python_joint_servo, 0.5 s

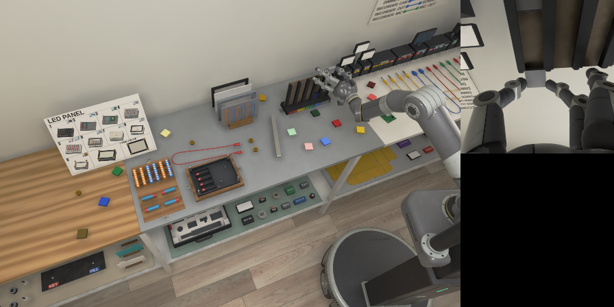R joints -35 56 -15 96 31 -76 -55, 841 312 222, 95 31 7, -32 94 12, 36, tips 0 -32 176, 30 100 174, 0 26 178, -30 101 174. Torso joints 794. Base. Camera -352 884 1334, 54 -2 -84, -4 -100 0
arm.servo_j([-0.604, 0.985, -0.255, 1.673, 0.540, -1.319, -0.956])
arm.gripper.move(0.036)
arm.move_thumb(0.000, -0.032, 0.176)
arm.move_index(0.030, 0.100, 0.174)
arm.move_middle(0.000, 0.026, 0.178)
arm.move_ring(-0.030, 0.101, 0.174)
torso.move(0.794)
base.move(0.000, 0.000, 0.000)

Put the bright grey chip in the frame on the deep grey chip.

arm.servo_j([-0.606, 0.983, -0.258, 1.673, 0.529, -1.295, -0.964])
arm.gripper.move(0.021)
arm.move_thumb(0.000, -0.028, 0.175)
arm.move_index(0.030, 0.101, 0.174)
arm.move_middle(0.000, 0.021, 0.176)
